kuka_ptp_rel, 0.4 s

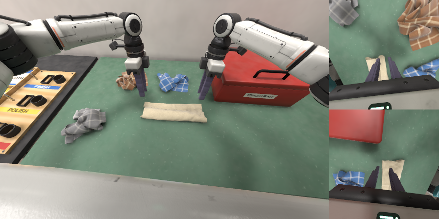R joints 86 22 -83 67 93 -98 -43, 526 -124 878, -17 6 -98, -98 2 17, 36. L joints 94 26 -99 71 105 -90 -46, 519 148 873, -17 -5 -98, 99 -1 -17, 30. Torso joints 310. Base. Head 6 54. Camera 142 7 1269, 58 6 -81, 10 -99 0

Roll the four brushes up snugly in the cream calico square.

R: PTP_REL {A1 -0.16, A2 -0.22, A3 -0.03, A4 6.85, A5 -1.43, A6 1.16, A7 6.90}
R: GRIP(46.0)
L: GRIP(30.2)
